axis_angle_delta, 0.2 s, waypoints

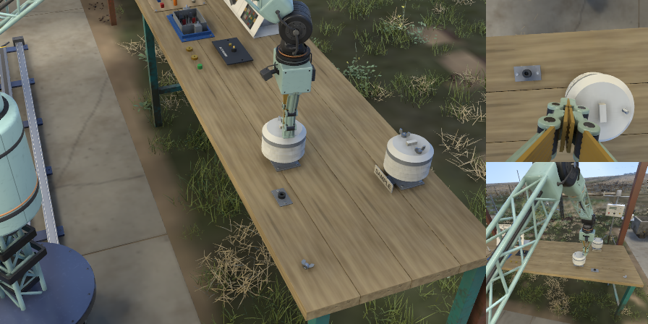R 491 -755 157, 1 0 -100, 77 64 1, 0. Base. Camera -789 -1374 1201, 66 40 -63, 52 -85 1

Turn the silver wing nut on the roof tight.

position: 0.3 2.7 0.1; rotation: -0.04 0.10 0.99 4.5
base: 0.0 0.0 0.0
